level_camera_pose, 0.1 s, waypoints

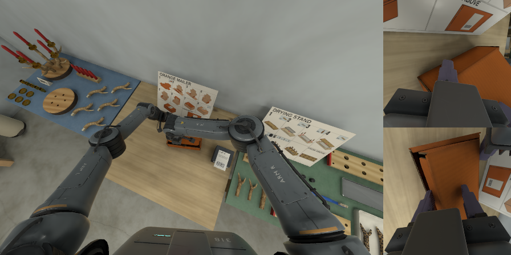R -75 780 240, 3 97 23, 14 -23 96, 57. L -101 851 368, 63 77 4, 68 -52 -52, 0. Base. Camera 919, 0 93 36, 100 0 0
R481695310503597523514477596057 L475713342563577504568448448000 B500500500

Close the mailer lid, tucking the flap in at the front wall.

R481698309505594533514466593056
